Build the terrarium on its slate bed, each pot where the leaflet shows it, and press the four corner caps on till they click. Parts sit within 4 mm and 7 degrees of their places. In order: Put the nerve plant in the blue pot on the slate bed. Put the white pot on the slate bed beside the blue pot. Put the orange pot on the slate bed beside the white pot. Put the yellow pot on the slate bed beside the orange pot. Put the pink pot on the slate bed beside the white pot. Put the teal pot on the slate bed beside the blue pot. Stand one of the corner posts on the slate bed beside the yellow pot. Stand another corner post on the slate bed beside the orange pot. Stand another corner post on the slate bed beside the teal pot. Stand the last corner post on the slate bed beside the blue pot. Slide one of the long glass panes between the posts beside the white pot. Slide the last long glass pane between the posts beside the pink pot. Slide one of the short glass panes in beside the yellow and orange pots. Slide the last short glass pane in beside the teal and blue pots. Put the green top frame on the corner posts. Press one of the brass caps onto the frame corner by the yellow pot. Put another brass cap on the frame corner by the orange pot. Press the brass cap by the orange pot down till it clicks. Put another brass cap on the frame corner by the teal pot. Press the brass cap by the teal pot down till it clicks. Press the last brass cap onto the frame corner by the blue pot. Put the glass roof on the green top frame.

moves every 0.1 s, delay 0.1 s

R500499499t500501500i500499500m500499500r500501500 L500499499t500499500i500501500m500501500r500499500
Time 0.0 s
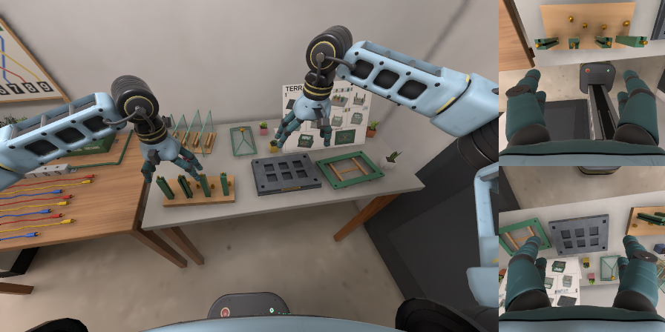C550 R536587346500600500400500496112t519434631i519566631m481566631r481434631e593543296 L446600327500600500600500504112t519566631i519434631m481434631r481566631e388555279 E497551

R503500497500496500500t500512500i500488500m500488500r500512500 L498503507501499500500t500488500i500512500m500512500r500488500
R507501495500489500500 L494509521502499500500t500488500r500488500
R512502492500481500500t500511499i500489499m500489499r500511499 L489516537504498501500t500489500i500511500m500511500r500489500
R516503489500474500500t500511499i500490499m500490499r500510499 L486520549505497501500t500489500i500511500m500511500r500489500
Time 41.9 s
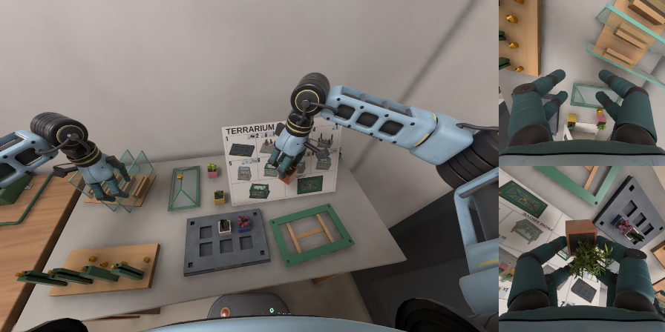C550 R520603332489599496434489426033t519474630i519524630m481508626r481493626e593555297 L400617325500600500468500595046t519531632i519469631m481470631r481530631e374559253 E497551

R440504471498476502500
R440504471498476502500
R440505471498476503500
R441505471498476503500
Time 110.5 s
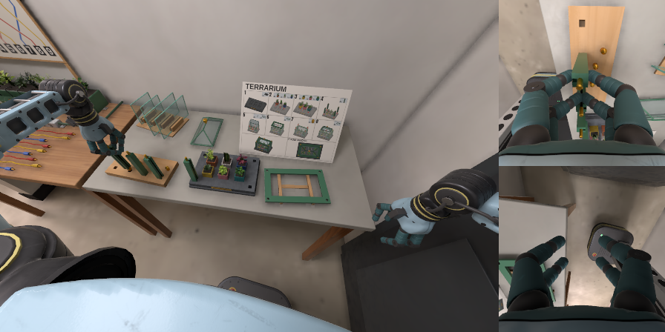C553 R596629292500600501498501400046t519469631i519531631m481530631r481470631e625552224 L379619359500600500523500597013t519513630i519484631m481495627r481505627e381555283 E515553

L536468524t500481491m500519489r500481489e514496527
L547479533500498500500
L553488535
L556495533500498500500i500530483m500518489r500482489
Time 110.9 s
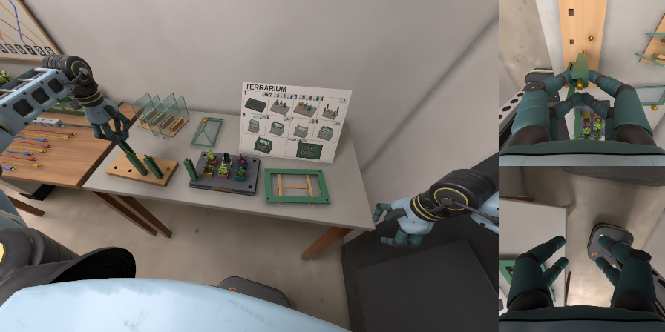C553 R596630292500600501498501400046t519469631i519531631m481530631r481470631e625552224 L390608367500600500522500598013t519513630i519484631m481495627r481505627e386553290 E515553

L558499530
L560500524500498500500t500482491i500530484
L562501518501498500500
L564501511501498500500
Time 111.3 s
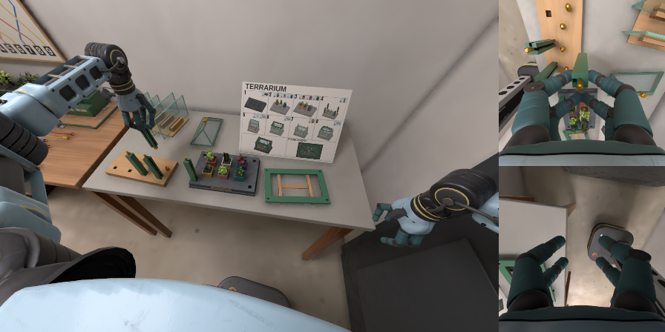C553 R596629292500600501498501400046t519469631i519531631m481530631r481470631e625552224 L409607378500600499520501598013t519513630i519484631m481495627r481505627e396554302 E515553

L565501505501498500500
L566501498
L565503494500498500500
L563508492
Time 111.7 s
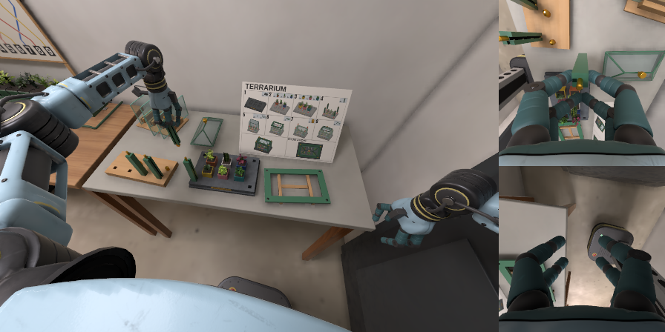C553 R596629292500600501498501400046t519469631i519531631m481530631r481470631e625552224 L432608381499600500517500599013t519513630i519484631m481495627r481505627e405555309 E515553

L558514492
L542520494500499499500e518506508
L524522496
L508516498
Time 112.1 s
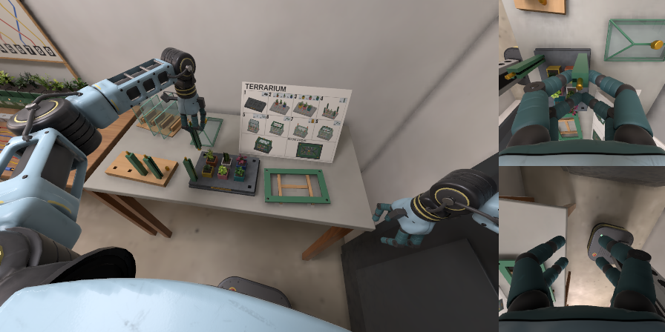C553 R596629292500600501498501400046t519469631i519531631m481530631r481470631e625552224 L452612379499600500516501599013t519513630i519484631m481495627r481505627e412557313 E515553

L501508498
hold
L500500498501500500500
L500500499
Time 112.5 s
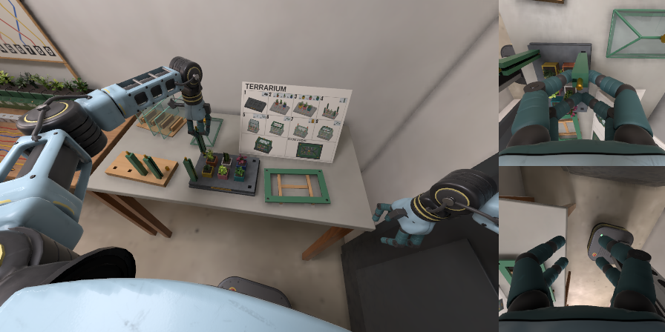C553 R596629292500600501498501400046t519469631i519531631m481530631r481470631e625552224 L454617378500600500515500599013t519513630i519484631m481495627r481505627e413558313 E515553

hold
L499500499
hold
hold
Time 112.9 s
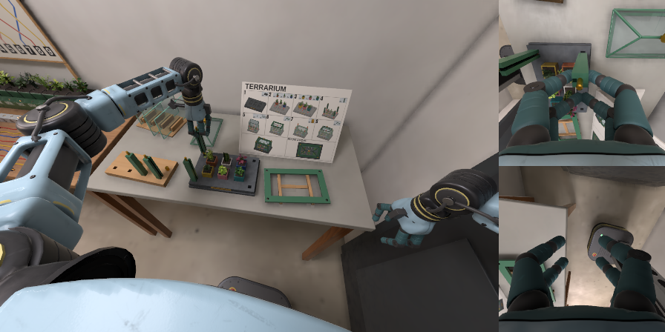C553 R596629292500600501498501400046t519469631i519531631m481530631r481470631e625552224 L454617378500600500515500599013t519513630i519484631m481495627r481505627e413558313 E515553

hold
L499503499
L498506499500501500500
L498509499t500482492i500531483
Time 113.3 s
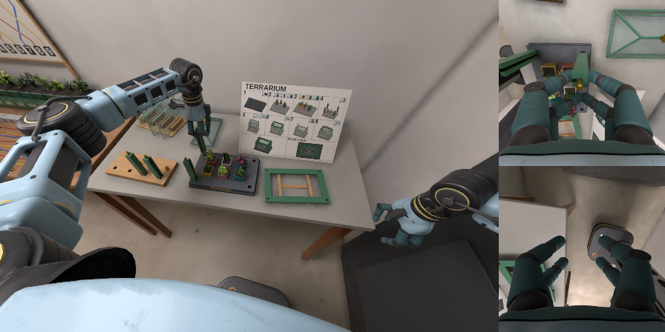C553 R596629292500600501498501400046t519469631i519531631m481530631r481470631e625552224 L454618378500600500515500599013t519513630i519484631m481495627r481505627e413559313 E515553

L499509499
L500510500
L500510501
L500509501
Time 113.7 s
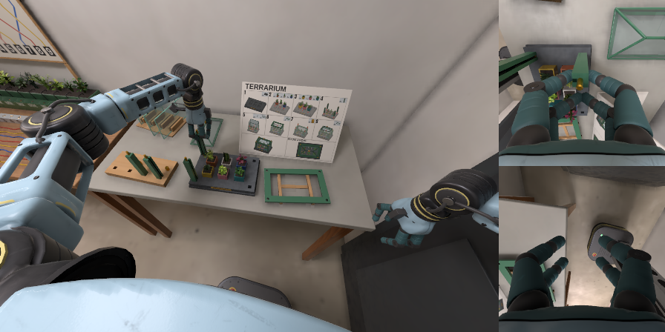C553 R596629292500600501498501400046t519469631i519531631m481530631r481470631e625552224 L454622379500600500516500599013t519513630i519484631m481495627r481505627e413560313 E515553

L500508501
hold
L500502500
hold
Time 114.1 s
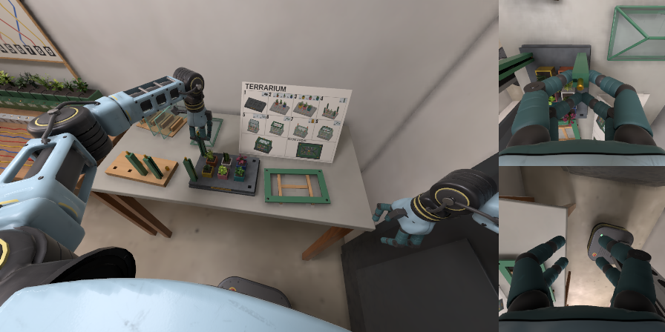C553 R596629292500600501498501400046t519469631i519531631m481530631r481470631e625552224 L454624379500600500516500599013t519513630i519484631m481495627r481505627e414561314 E515553

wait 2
Lt500491496i500516493m500509495r500491495
Lt500499500i500499500m500499500r500499500
Lt500502500i500498500m500498500r500502500
Lt500504500i500496500m500496500r500504500
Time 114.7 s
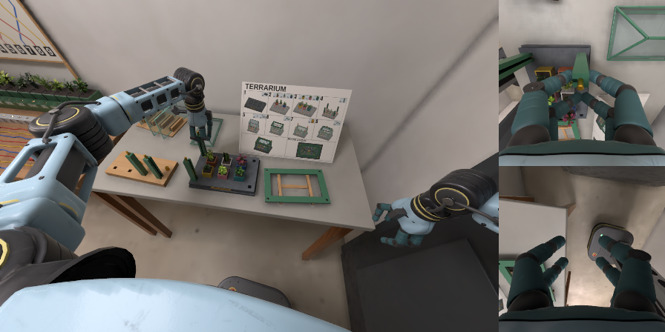C553 R596629292500600501498501400046t519469631i519531631m481530631r481470631e625552224 L454624380499600500516500599016t519514631i519482631m481493628r481506628e415561314 E515553

Lt500511500i500490500m500488501r500513501
Lt500511500i500490500m500486502r500515502
Lt500507500i500495500m500487503r500514503
Lm500491502r500509502
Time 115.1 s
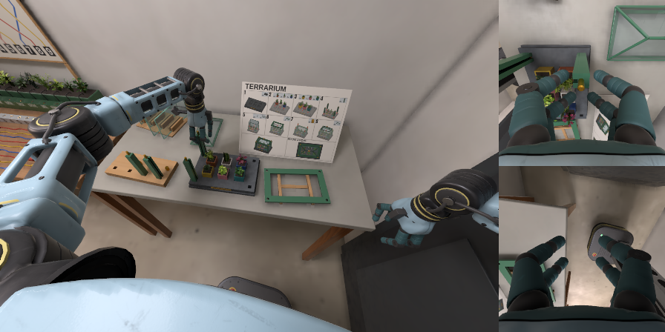C553 R596629292500600501498501400046t519469631i519531631m481530631r481470631e625552224 L454625379500600500516500599036t519525631i519473631m481482629r481518629e415561314 E515553

L499492499i500501500
L499479499m500497501r500503501
L498466498
L497459496
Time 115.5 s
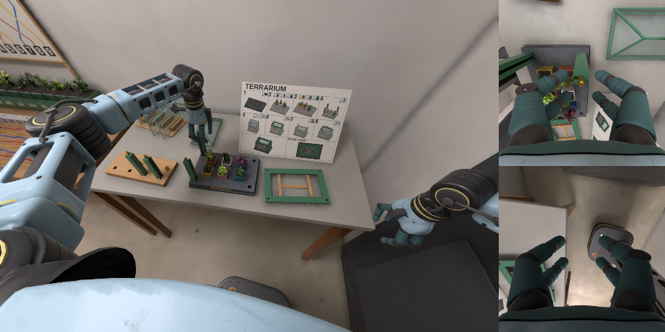C553 R596629292500600501498501400046t519469631i519531631m481530631r481470631e625552224 L454622379500600500516500599037t519526631i519473631m481475631r481525631e414560314 E515553

L487459489500501500500m500499500
L470466478
L455474468499502500500
L446483462499502500500
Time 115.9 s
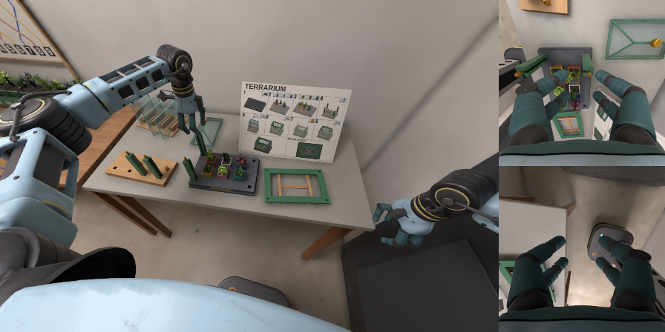C553 R596630292500600501498501400046t519469631i519531631m481530631r481470631e625552224 L448607375500600501517499599036t519526631i519474631m481474631r481526631e408555311 E515553

L443489460499503500500
L443493460499503500500
L444496460499503500500
L445502460498503500500
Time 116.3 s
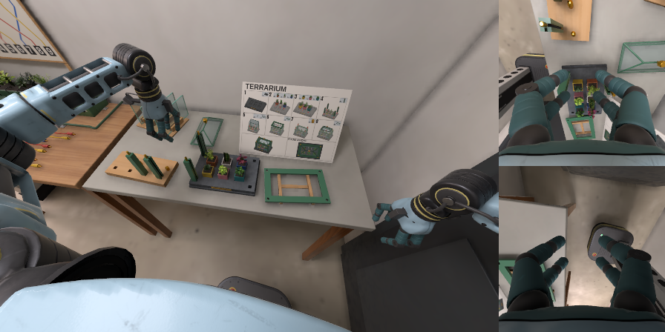C553 R596629292500600501498501400046t519469631i519531631m481530631r481470631e625552224 L429603362500600501520499598036t519526631i519474631m481474631r481526631e391554298 E515553

L453510465
L468518476
L483520487499501500500
L493514495
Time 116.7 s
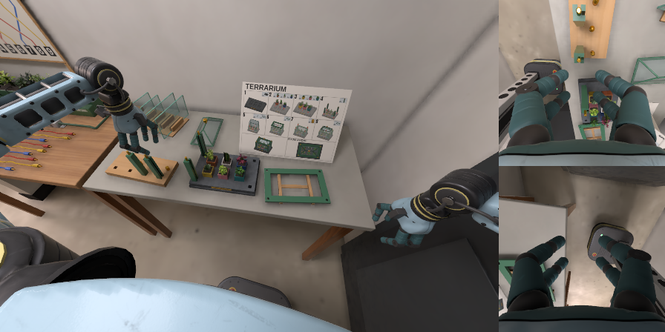C553 R596629292500600501498501400046t519469631i519531631m481530631r481470631e625552224 L414607352500600500522500598036t519526631i519474631m481474631r481526631e381552283 E515553

hold
L500501498
L500500498
hold
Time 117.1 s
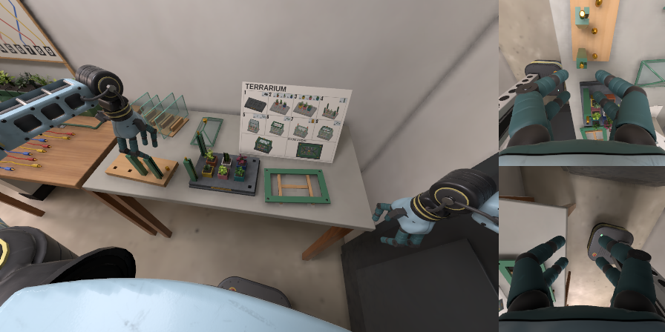C553 R596629292500600501498501400046t519469631i519531631m481530631r481470631e625552224 L413610351500600500523500597036t519526631i519474631m481474631r481526631e380553281 E515553

L499500499
L500500499
L500500499
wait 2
L500511499
L500523499
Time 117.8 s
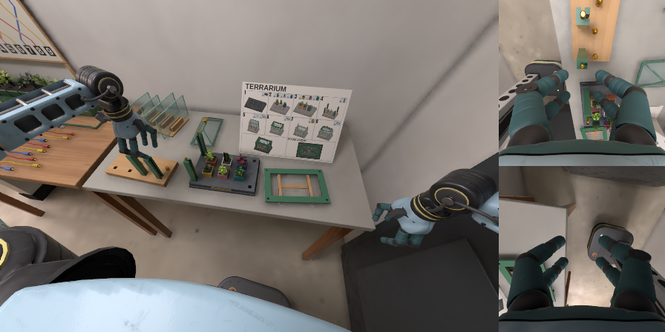C553 R596629292500600501498501400046t519469631i519531631m481530631r481470631e625552224 L413610351500600500523500597036t519526631i519474631m481474631r481526631e380553282 E515553

L500533499
L499535499
L499529499
L500520499
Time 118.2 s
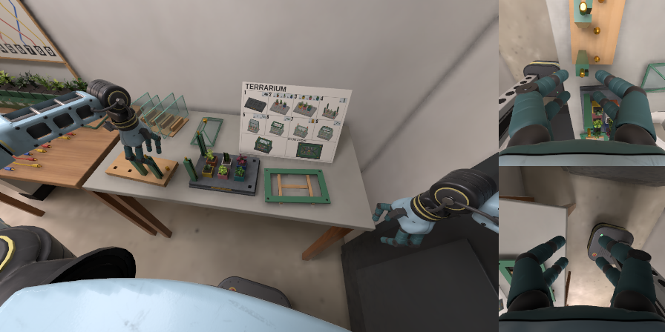C553 R596629292500600501498501400046t519469631i519531631m481530631r481470631e625552224 L413620351500600499523501597036t519526631i519474631m481474631r481526631e381554282 E515553

L500511499
hold
hold
hold
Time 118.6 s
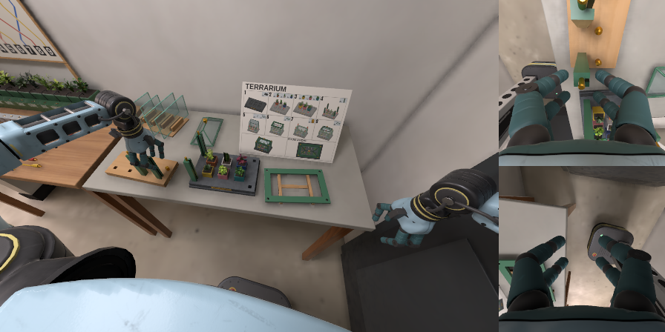C553 R596629292500600501498501400046t519469631i519531631m481530631r481470631e625552224 L413625351500600500523500597036t519526631i519474631m481474631r481526631e381555283 E515553

Lt500495500i500506500m500506500r500494500
Lt500489500i500512500m500512500r500488500
Lt500489500i500512500m500512500r500488500
Lt500497501i500502500m500502500r500498500
Lt500493497i500512495m500512495r500487495
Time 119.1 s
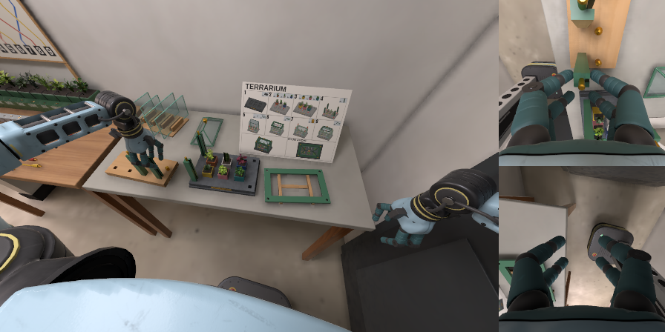C553 R596629292500600501498501400046t519469631i519531631m481530631r481470631e625552224 L413625351500600500523500597018t519517631i519483631m481483631r481517631e381555283 E515553

Lt500482491i500528485m500527485r500472485
Lt500473485i500540473m500538474r500462473
Lt500474485i500540472r500470477
Lt500473485i500541472m500530478r500470477
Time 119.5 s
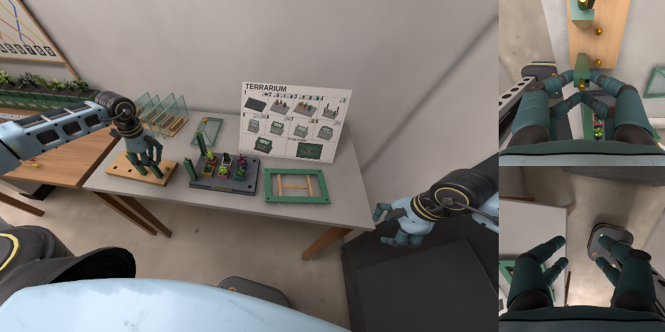C553 R596629292500600501498501400046t519469631i519531631m481530631r481470631e625552224 L413626351500600500523500597013t519514629i519485630m481495626r481504627e381555283 E515553

L501497498
L501494499t500474485
L500486499
L500478499
L504468497501498500500
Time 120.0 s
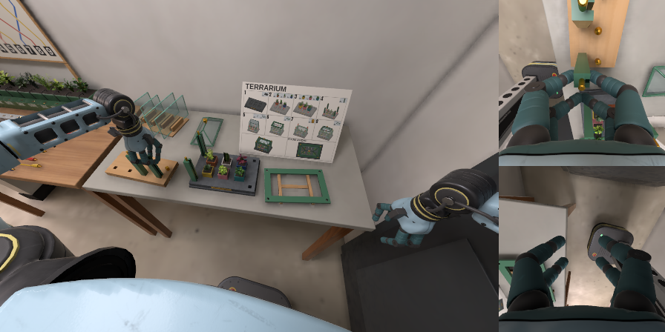C553 R596629292500600501498501400046t519469631i519531631m481530631r481470631e625552224 L413623351500600500523500597013t519514629i519485630m481495626r481504627e381555283 E515553

L511462494500495500500t500474486i500540473m500529479r500471478
L525462488500487500500
L540468482500478500500
L552479477500471500500
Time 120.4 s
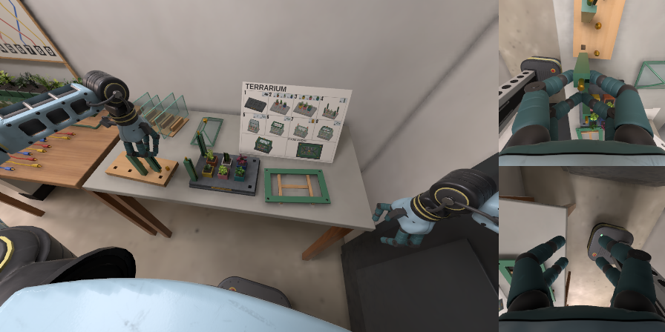C553 R596629292500600501498501400046t519469631i519531631m481530631r481470631e625552224 L416612350500600500517499599013t519514629i519485630m481495627r481504627e381553282 E515553

L558488475499468500500
L561495475499467500500e511501522
L562499477499467499500e516501527
L562501481500466499500t500475487i500539473m500528480r500472479e520501531
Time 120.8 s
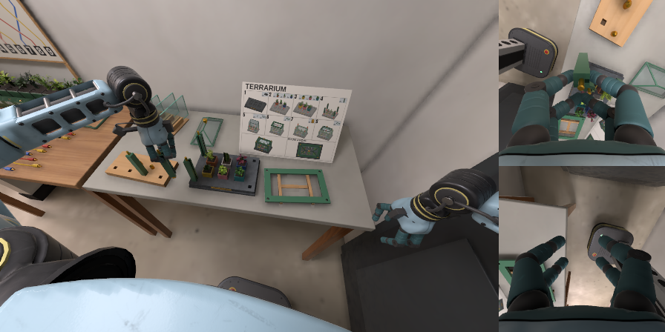C553 R596629292500600501498501400046t519469631i519531631m481530631r481470631e625552224 L435607342499600501481499598013t519514629i519485630m481495627r481505627e383553286 E515553

L562501486500466499500
L562501491499466499500
L562501496499467499500
L563501501500467499500
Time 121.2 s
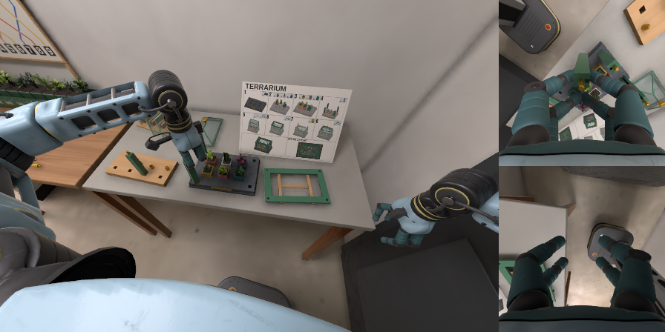C553 R596629292500600501498501400046t519469631i519531631m481530631r481470631e625552224 L457607337499600501443499582013t519514629i519485630m481495627r481505627e391554297 E515553

L563501506500466499500
L564502510500466499500
L563504513500467499500
L562509514501468500500
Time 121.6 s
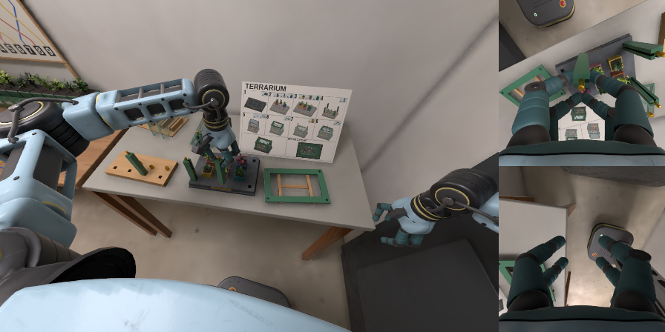C553 R596629292500600501498501400046t519469631i519531631m481530631r481470631e625552224 L481608339500600500413500549013t519514629i519485630m481495627r481505627e407556311 E515553

L557514513501470500500
L541520509501478499500
L523522504501487499500
L508517502
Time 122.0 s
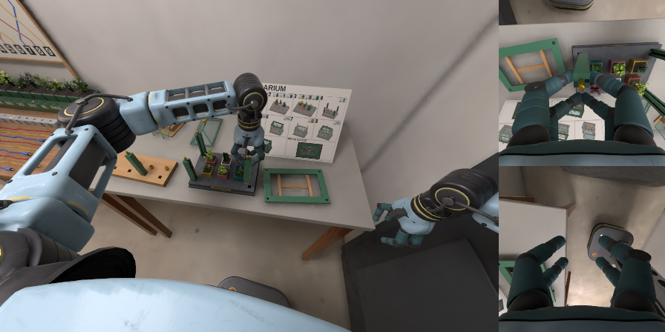C553 R596629292500600501498501400046t519469631i519531631m481530631r481470631e624552224 L499613343499600499402499518013t519514629i519485630m481495627r481505627e426559318 E515553

L501509500
hold
hold
L500500499
L500501499
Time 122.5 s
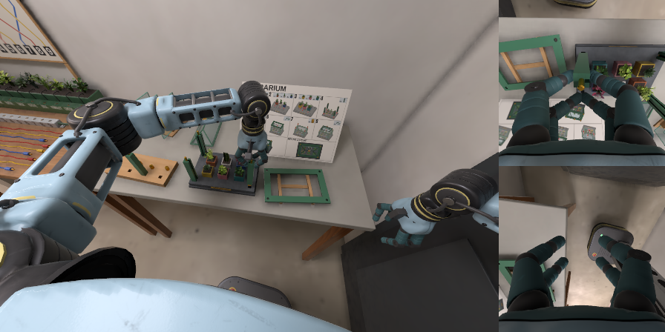C553 R596629292500600501498501400046t519469631i519531631m481530631r481470631e625552224 L501616344499600500401499515013t519514629i519485630m481495627r481505627e428561318 E515553

hold
hold
hold
hold
hold
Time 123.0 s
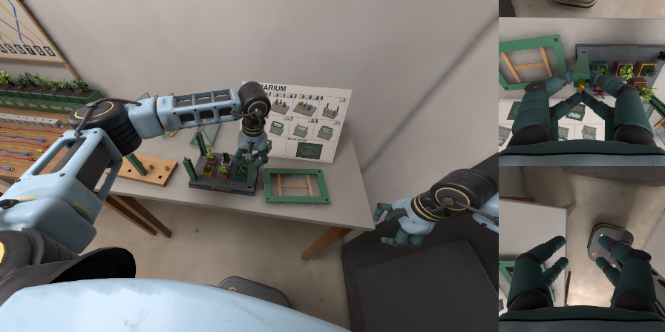C553 R596629292500600501498501400046t519469631i519531631m481530631r481470631e625552224 L501617344499600500401499515013t519514629i519485630m481495627r481505627e428561318 E515553

L498499500
hold
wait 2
L498503499500499500500
L498507499
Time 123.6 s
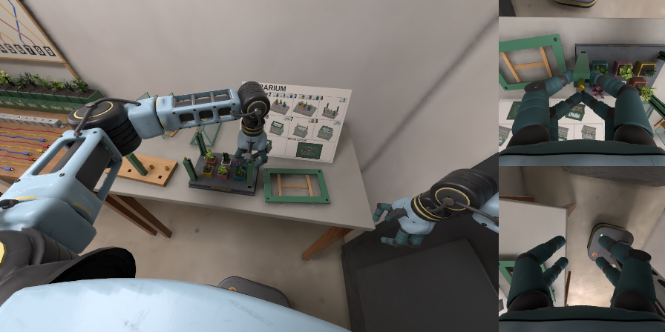C553 R596629292500600501498501400046t519469631i519531631m481530631r481470631e625552224 L500617344500600500401500515013t519514629i519485630m481495627r481505627e428561318 E515553

L498509499
L498510499500499499500
L497510499
L496510499
